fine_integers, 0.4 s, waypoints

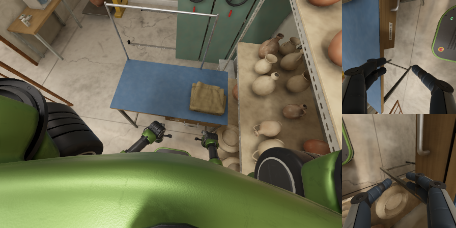R 338 -226 730, 54 0 -84, 84 0 54, 30, tips 0 -24 145, 12 23 146, -12 23 147. L 291 113 882, 50 0 -87, -87 0 -50, 54, tips 0 36 146, 12 -35 147, -12 -35 147. Base. Camera 86 9 1800, 35 6 -93, 16 -99 0
33776,-22644,72951,18942,18992,5613,3003,0,-2429,14544,1152,2293,14648,-1151,2276,14681,29140,11266,88206,-19302,19284,-5139,5405,0,3633,14585,1152,-3507,14664,-1151,-3455,14659,0,0,0

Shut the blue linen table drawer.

31097,-22490,78116,19055,19113,5430,4227,0,-2941,14546,1152,2961,14648,-1151,2956,14684,29130,11269,88207,-19298,19281,-5146,5970,0,3935,14585,1152,-3742,14664,-1151,-3778,14659,-2,0,0
